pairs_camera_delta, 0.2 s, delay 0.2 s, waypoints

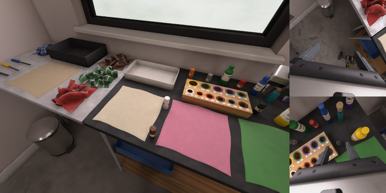R 485 -8 438, 33 38 86, 73 48 -49, 50. L -472 85 240, -8 51 86, 95 -21 22, 110. Base. Head -8 45. Camera 438, 0 -71 -71

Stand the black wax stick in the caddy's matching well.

R: position x=+14 y=-1 z=+13 rotation rx=+1.5 ry=+3.5 rz=+2.1 | L: rotation rx=-0.1 ry=-0.3 rz=-0.3 | base forward=+0 left=+0 turn_left=+0.0
